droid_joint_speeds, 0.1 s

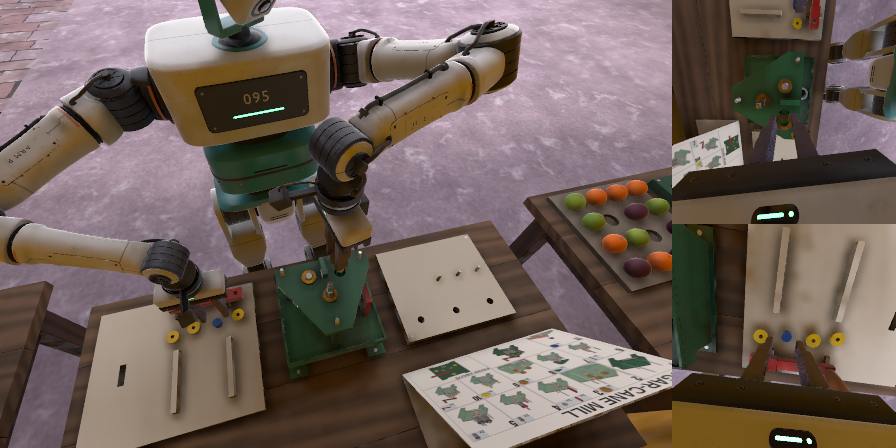R joints 80 56 -104 122 -108 74 -105, 357 -225 40, 0 0 -100, -10 -100 0, 42. L joints 113 23 -101 100 110 -85 -12, 423 64 259, 0 0 -100, -100 -8 0, 27. Torso joints 386. Base. Camera 688 -46 760, -54 22 -81, 35 94 2

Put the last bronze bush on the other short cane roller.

[0.00, -0.01, 0.00, -0.01, 0.00, 0.00, 0.00, 0.67, -0.14, 0.05, -0.08, 0.10, -0.16, 0.13, 0.03, 1.00, -0.001, 0.000, 0.000, 0.00]
